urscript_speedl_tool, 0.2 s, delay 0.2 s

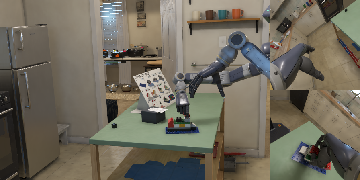R 276 541 1779, 12 99 -1, -9 0 -100, 16, tips 17 25 107, 17 67 108, 6 45 63, -10 42 56, -22 41 51. L 275 290 1248, 0 100 0, 98 0 -21, 96, tips 15 12 123, 21 -106 124, 4 -106 125, -13 -107 122, -28 -104 102. Base. Camera 1426, -1 20 98, 100 5 0

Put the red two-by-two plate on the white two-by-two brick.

speedl(in_tool([-0.008, 0.006, 0.020, -0.01, 0.22, -0.01]), a=5) # right
rq_move(253) # right
set_thumb([0.000, 0.000, 0.000]) # right
set_index([0.000, 0.000, 0.000]) # right
set_middle([0.000, 0.000, 0.000]) # right
set_ring([0.000, 0.000, 0.000]) # right
set_little([0.000, 0.000, 0.000]) # right
speedl(in_tool([0.000, 0.000, 0.000, 0.00, 0.00, 0.00]), a=5) # left
rq_move(0) # left
set_thumb([0.000, 0.000, 0.000]) # left
set_index([0.000, 0.000, 0.000]) # left
set_middle([0.000, 0.000, 0.000]) # left
set_ring([0.000, 0.000, 0.000]) # left
set_little([0.000, 0.000, 0.000]) # left
set_base([0.000, 0.000, 0.00])
